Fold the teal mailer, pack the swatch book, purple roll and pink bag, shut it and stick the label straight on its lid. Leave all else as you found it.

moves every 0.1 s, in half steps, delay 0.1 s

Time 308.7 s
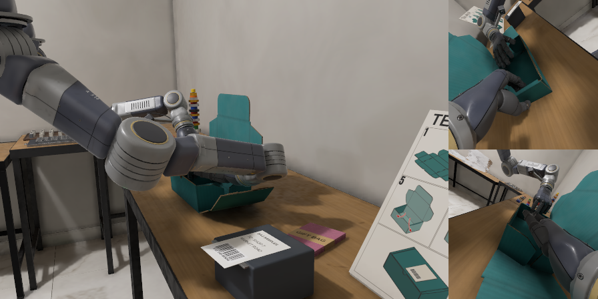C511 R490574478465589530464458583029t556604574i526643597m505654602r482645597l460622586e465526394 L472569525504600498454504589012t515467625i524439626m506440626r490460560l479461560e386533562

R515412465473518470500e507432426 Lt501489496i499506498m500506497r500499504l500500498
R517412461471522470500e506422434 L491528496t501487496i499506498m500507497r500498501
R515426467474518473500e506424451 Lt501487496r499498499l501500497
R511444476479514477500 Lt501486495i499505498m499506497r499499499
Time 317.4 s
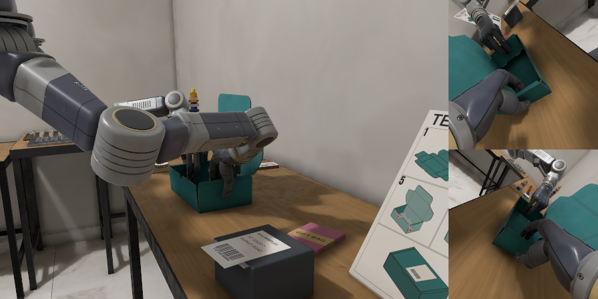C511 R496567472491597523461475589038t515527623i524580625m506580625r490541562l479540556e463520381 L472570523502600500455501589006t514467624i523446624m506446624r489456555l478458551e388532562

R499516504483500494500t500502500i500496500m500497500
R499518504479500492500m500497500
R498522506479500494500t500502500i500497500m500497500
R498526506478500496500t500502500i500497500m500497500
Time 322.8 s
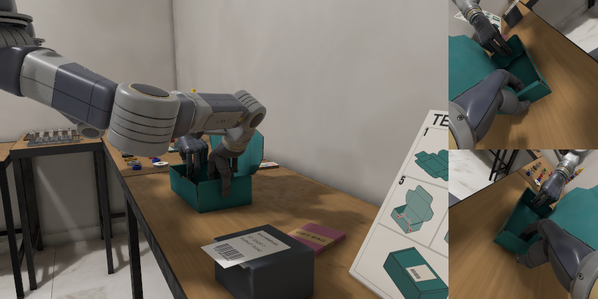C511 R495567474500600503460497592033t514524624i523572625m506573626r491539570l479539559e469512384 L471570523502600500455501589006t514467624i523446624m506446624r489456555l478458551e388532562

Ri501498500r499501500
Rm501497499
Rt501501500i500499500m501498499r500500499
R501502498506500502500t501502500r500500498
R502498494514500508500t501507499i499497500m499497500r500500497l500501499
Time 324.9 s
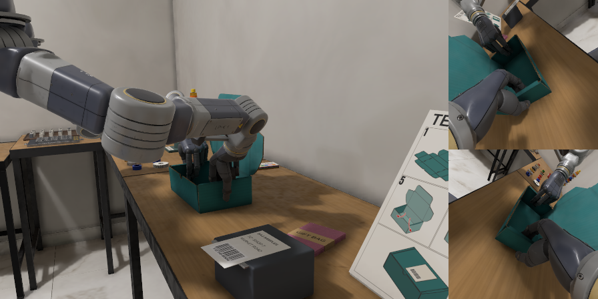C511 R496569472501600506460495592022t515528625i524564625m506565626r490539560l479539559e468513383 L471570523502600500455501589006t514467624i523446624m506445624r489456555l478458551e388532562

R499532497492500505500r500501509
Rr499501510
Rt500499500i500501500m500502500r499502510 Lt502488497
R497528501492498503500t500491499i500510500m500511499r499503510 Lt503480493i499504498m499505497r500501502
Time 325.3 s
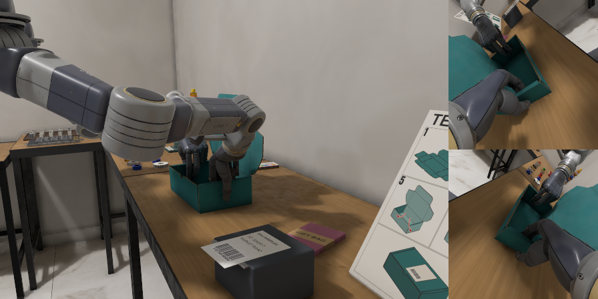C511 R496569472503600505461496592021t515528625i524564625m506564626r491538562l478539559e468513383 L471570523502600500455501589006t514467624i523446624m506445624r489456555l478458551e388532562

R497520503495498502500t500483500i499518500m500520499 L497524501t504471488i498509496m499510494
R498510506495498502500t500477500i499523500m500523500r499505510 Lt504469487i498509496r500501501
R497502507497498501500r499505509
R497500507r500504507
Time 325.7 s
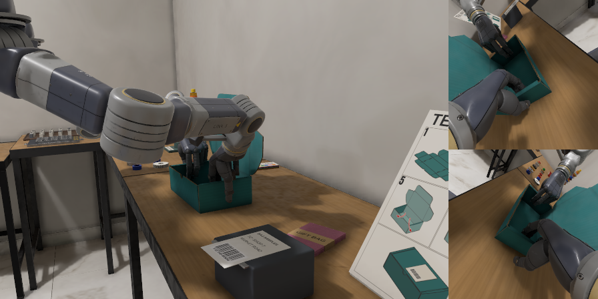C511 R496568472504600506461496592048t515516625i524578625m506580625r490539567l479539559e468513382 L471570523502600500455501589004t514467624i522447623m506447623r489457555l478458551e388533562

R499502504r500504506
Rr500503504 Lr500500501
Rr500502503
R498484506r500501501
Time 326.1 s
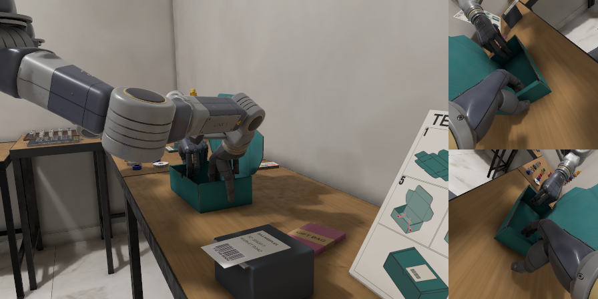C511 R496568473504600506460496592072t515503624i523590625m506591625r490543572l479539559e468513383 L471570523502600500455501589004t514466624i522448623m506447623r489457555l478458551e388533562

R498454506r500500501e510470497
R499426504r500498498e513454494
R500412500500504500500r500497496 L496522500
R505410493499518504500r500498495
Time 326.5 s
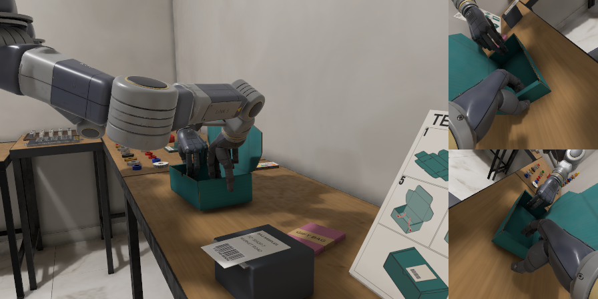C511 R496559473504600505460497592072t515503624i523590625m506591625r490543573l479539559e470507382 L471570524502600500455501589004t514466624i522447623m506447623r490457554l478459551e388533562

R512414485499538508500e498452471
R518424481501550509500r500500498
R520434480500556511500r500500498
R521440478500558511500
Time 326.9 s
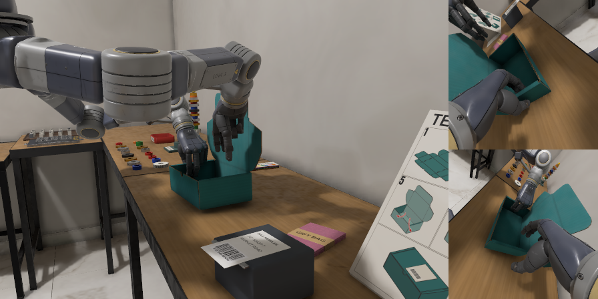C511 R498540470501600504484496599072t515503624i523590625m506591625r490541568l479539559e469497376 L471570524502600499455501589004t514466624i522447623m506447623r490457554l478459551e387533562

R521442478500558511500r500499499e483448466
R521442478500558511500r500499499e485440471
R521442478500558511500e486438480
R522446487500558511500e489440489
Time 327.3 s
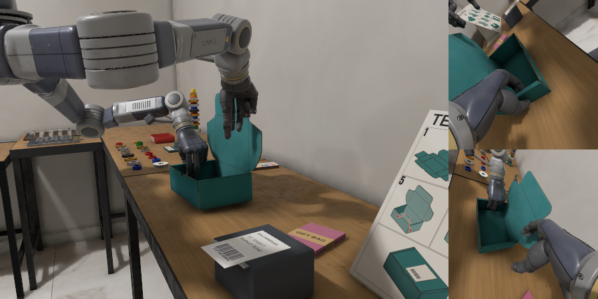C511 R503526465495600505528497596072t515503624i523590625m506591625r490540567l479539559e466486369 L471570524502600499455501589004t514466624i522447623m506447623r490457554l478459551e387532562

R526450499501558509500e493434502
R531460525503560508500e510454525
R535470554504560506500e531478554
R534480579502556505500e543488578
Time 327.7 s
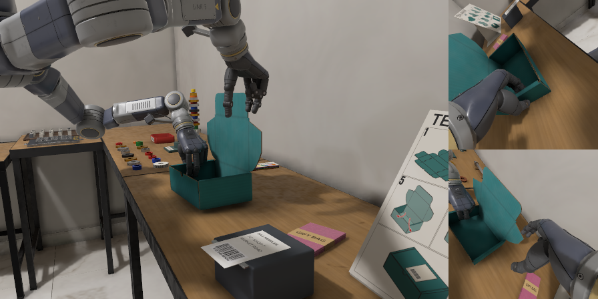C511 R508516465491599510567499575072t515503624i523590625m506591625r490540566l479539559e465474370 L471570524502600499455501589004t514466624i522447623m506447623r490457554l478459551e388533562

R529486592503552503500e543482595
R505494594504538501500e532476591
R477500588502518501500e520480576
R458504576e514488563
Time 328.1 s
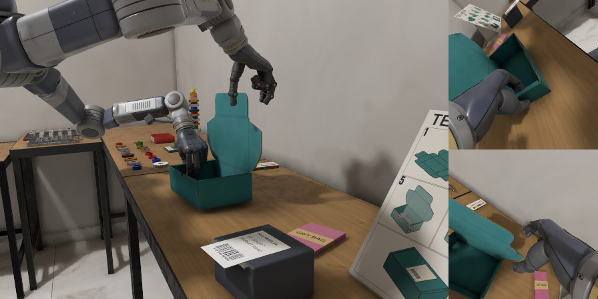C511 R513512484493599515589500546072t515503624i523590625m506591625r490540566l479539559e473470388 L471570524502600499455501589004t514466624i522447623m506447623r490457554l478459551e387533562

R449504566e509488555
R442506540
R436508506
R434506483
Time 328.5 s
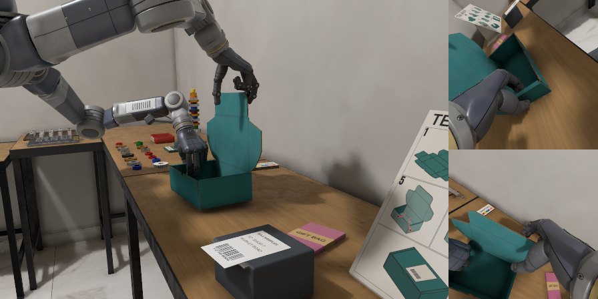C511 R503513498493599515590500544072t515503624i523590625m506591625r490540566l479539559e475467399 L471570524502600499455502589004t514466624i522447623m506447623r490457554l478459551e387533562

R433504473500500500500e490486475
R434508471e491490477
R435512473i501500500e500516478
R437518474m500499500e503528480
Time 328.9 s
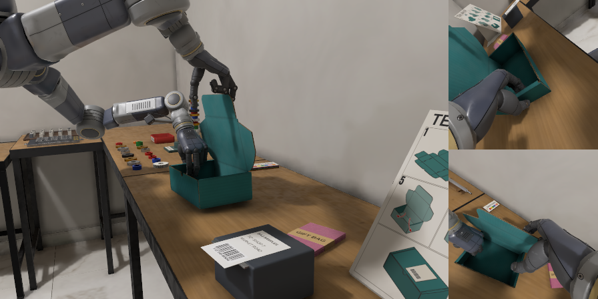C511 R488514493494599515590499543073t515503624i523591625m506592625r490540566l479539559e473465394 L471570524502600499455502589004t514466624i522447623m506447623r490457554l478459551e387533562

R442526474e500518483
R445536475m500497500e499510487
R449546476500500500500
R463560484502500494500i500497501m501493500
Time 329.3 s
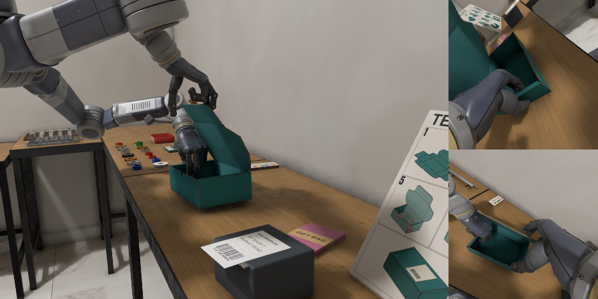C511 R476519487494599516590498543076t515503624i524593625m506595625r490540566l479539559e474469390 L471570524502600499455501589004t514466624i522447623m506447623r489457554l478458551e387533562

R481572495505498487500m501489500
R505570510508498484500i499497501m501487501
R530558522509498482500i499500500m501487501e510534508
R550540527506498483500m501491501
